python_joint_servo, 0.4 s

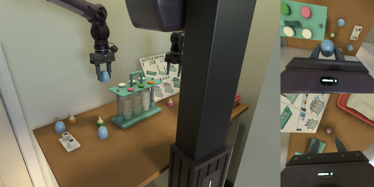R joints -16 -4 13 114 -8 -89 44, 389 -291 211, 13 -3 -99, -76 -64 -8, 53. L joints 84 35 -110 106 -69 -11 -6, 407 128 262, -1 0 -100, -26 97 1, 45. Torso joints 944. Base. Camera -421 394 556, 79 -45 -41, -50 -87 -1
right.servo_j([-0.276, -0.071, 0.234, 1.987, -0.133, -1.561, 0.766])
right.gripper.move(0.053)
left.servo_j([1.460, 0.607, -1.911, 1.842, -1.208, -0.192, -0.096])
left.gripper.move(0.045)
torso.move(0.944)
base.move(0.000, 0.000, 0.000)

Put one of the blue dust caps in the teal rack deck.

right.servo_j([-0.277, -0.073, 0.235, 1.989, -0.134, -1.563, 0.765])
left.servo_j([1.441, 0.325, -1.880, 1.660, -1.236, -0.152, -0.006])
left.gripper.move(0.036)
